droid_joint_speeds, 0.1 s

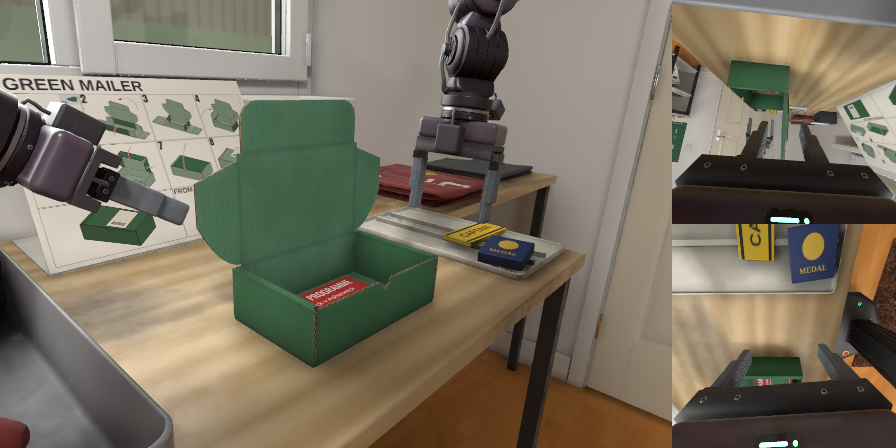R joints 92 56 -123 112 -54 -7 47, 394 -227 109, 1 11 -99, -100 -8 -2, 95. L joints 58 57 -84 83 -41 41 28, 488 156 156, 0 -86 -50, 100 0 0, 45. Torso joints 789. Base. Camera 78 354 276, 64 -70 -30, -73 -68 4

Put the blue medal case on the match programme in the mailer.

[-0.13, 0.66, 0.12, -0.02, -0.12, -0.05, -0.73, 0.14, 0.01, 0.02, 0.01, 0.03, -0.01, -0.01, 0.02, 0.59, -0.010, 0.000, 0.000, 0.00]
